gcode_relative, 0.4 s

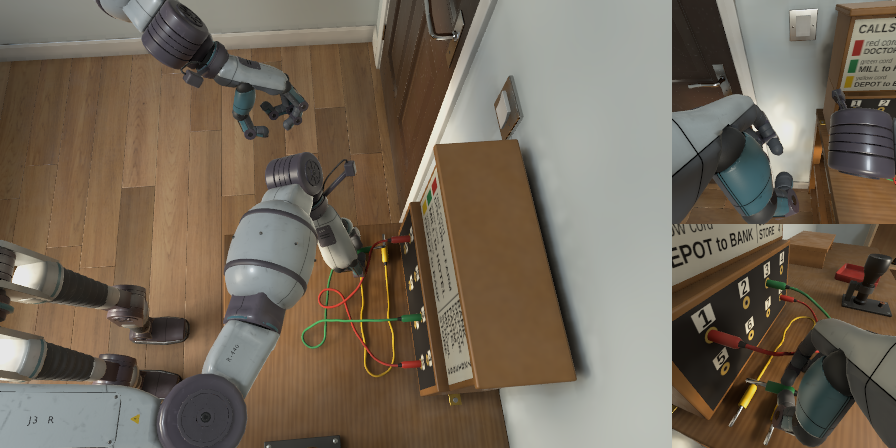R 710 133 52, 43 14 -89, 17 -98 -7, 0, tips 24 42 134, 27 68 136, 9 56 78. L 534 318 232, 18 -42 -89, -91 -41 1, 14, tips 24 -34 133, 26 -83 135, 9 -54 93. Base. Camera 649 -205 1078, 1 37 -93, 100 3 2

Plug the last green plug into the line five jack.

T1 G91 G1 X5.8 Y0.7 Z-2.1 A0.2 B0.0 C-3.1 S0.0
T1 M100 (thumb) -0.8 -2.2 1.0
T1 M100 (index) -0.8 1.0 1.6
